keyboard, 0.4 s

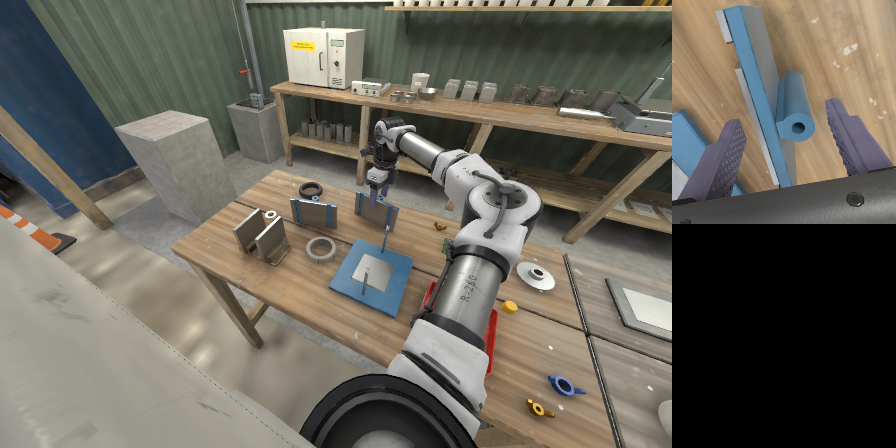R 143 460 603, 0 100 -1, 62 1 78, 62. Base. Camera 562, 0 69 72, 100 0 0

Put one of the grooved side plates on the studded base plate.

> f21
